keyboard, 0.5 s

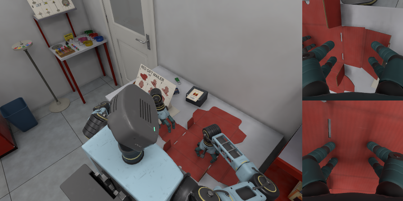R 228 974 524, 0 100 0, -83 0 56, 59, tips 19 -41 131, 19 35 131, -19 42 131, -19 -41 130. L 15 896 679, 21 94 -25, -68 33 65, 69, tips 18 43 131, 19 -43 131, -19 -43 131, -19 43 131. Base. Camera 991, -6 70 71, 100 8 0

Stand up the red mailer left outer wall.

R> z8 L> a18 f37 w17 i6 l8
